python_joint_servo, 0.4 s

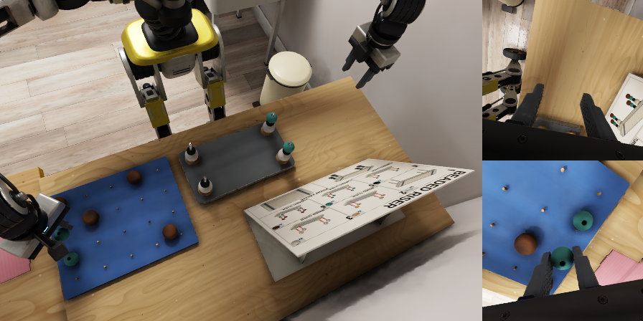R joints 100 67 -116 86 -85 73 -25, 451 -429 60, 0 0 -100, 67 -75 0, 29. L joints 86 78 -76 112 -87 100 126, 377 370 175, 0 0 -100, 100 4 0, 53. Torso joints 432. Base. Camera 682 -173 740, -32 26 -91, 42 90 11
right.servo_j([1.742, 1.176, -2.029, 1.502, -1.484, 1.275, -0.431])
right.gripper.move(0.029)
left.servo_j([1.495, 1.369, -1.324, 1.949, -1.520, 1.737, 2.196])
left.gripper.move(0.053)
torso.move(0.432)
base.move(0.000, 0.000, 0.000)

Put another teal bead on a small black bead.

right.servo_j([1.849, 1.153, -2.028, 1.760, -1.500, 1.351, -0.363])
right.gripper.move(0.023)
left.servo_j([1.496, 1.369, -1.324, 1.949, -1.519, 1.738, 2.196])
